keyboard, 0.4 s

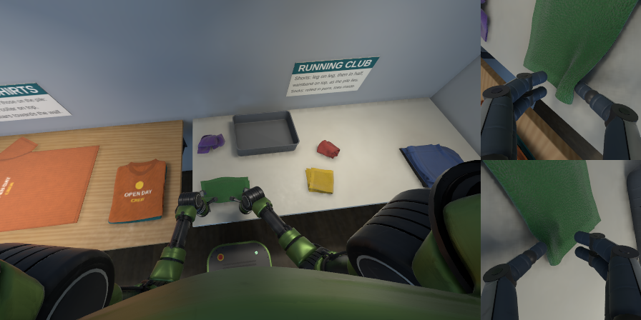R 24 970 313, -4 82 58, 29 -54 79, 37, tips 0 -28 145, 12 26 147, -12 26 146. L -187 970 299, -4 82 58, 39 54 -74, 37, tips 0 27 146, 12 -26 147, -12 -26 147. Base. Camera 1815, 0 87 49, 100 0 0

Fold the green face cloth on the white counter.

R> d1 r34 w4 k8 l1 z11 thumb 0 -5 0 index 0 5 0 middle 0 3 0 L> r33 w5 k8 l1 z10 thumb 0 4 0 index 0 -4 0 middle 0 -5 0
